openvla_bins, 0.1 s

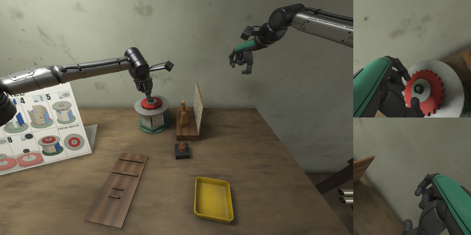R 260 -198 562, 8 70 71, -34 -65 68, 32, tips 16 14 108, 16 80 109, 6 43 74, -10 40 66, -21 39 59. L -123 -94 612, 0 75 66, 16 65 -74, 21, tips 17 -22 107, 17 -73 108, 6 -44 74, -10 -40 66, -21 -39 59. Base. Head 0 36. Camera 496, 0 -76 -65

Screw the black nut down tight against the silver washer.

128 128 128 128 128 128 85 128 128 128 128 128 128 128 128 128 128 128 128 128 128 128 128 128 128 128 122 122 49 128 127 128 128 129 128 128 128 128 128 128 128 128 128 129 128 128 128 128 128
